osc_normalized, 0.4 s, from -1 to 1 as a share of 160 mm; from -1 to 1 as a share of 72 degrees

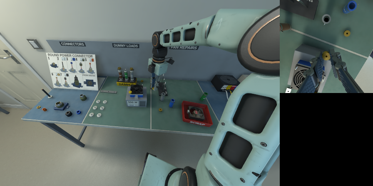R 453 254 176, -1 0 -100, -58 -81 0, 18. Camera -6 166 590, 64 27 -72, 38 -92 0

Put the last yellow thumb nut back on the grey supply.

[0.110, 0.367, 0.034, -0.002, -0.003, 0.511, 0.85]
